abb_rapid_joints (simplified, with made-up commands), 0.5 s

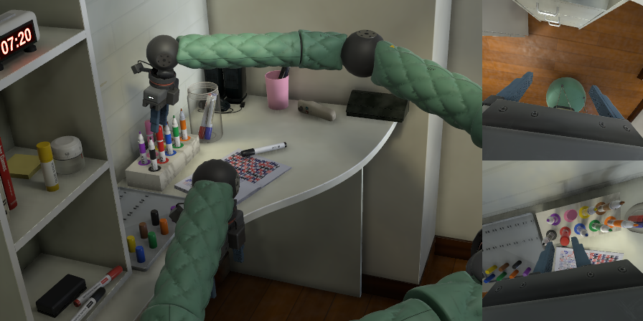R joints 98 32 -92 64 90 -84 29, 1039 -257 915, 20 2 -98, 7 -100 0, 34. L joints 88 53 -80 126 94 -98 74, 613 187 865, 0 0 -100, 0 -100 0, 110. Torso joints 465. Base. Camera 9 1191 1768, 42 -77 -49, -89 -45 -7
T_ROB_R: MoveAbsJ [98.4,31.7,-92.5,64.0,89.7,-84.0,28.5], v10, fine, tool0;
T_ROB_R: g_MoveTo 34.2;
T_ROB_L: MoveAbsJ [88.4,52.7,-79.9,126.0,93.9,-97.6,73.5], v10, fine, tool0;
T_ROB_L: g_MoveTo 110.0;
Set_torso [464.6];
Set_base [0.0,0.0,0.0];

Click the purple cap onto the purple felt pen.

T_ROB_R: MoveAbsJ [100.0,33.3,-93.2,77.2,89.7,-84.6,40.2], v200, fine, tool0;
